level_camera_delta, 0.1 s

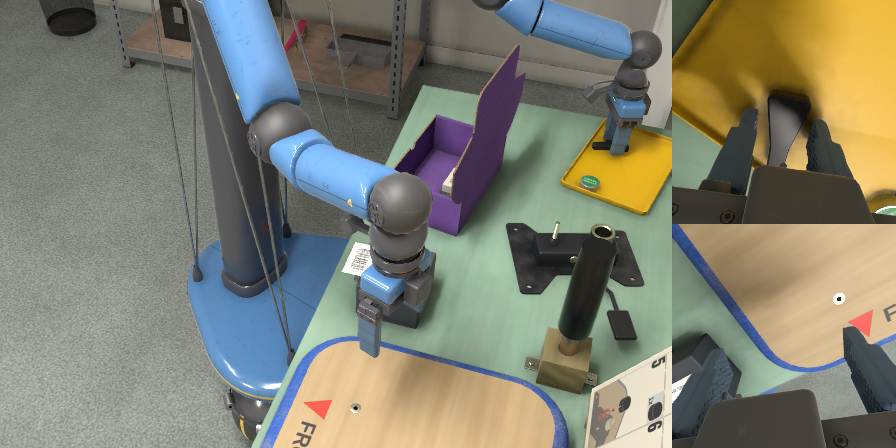R 77 857 722, 0 100 0, -63 0 -78, 94. L 595 1028 1369, 0 100 0, 1 0 -100, 43. Base. Camera 1049, 0 68 73, 100 0 0

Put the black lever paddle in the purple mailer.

R500500500 L500502500500500500500 B500500500
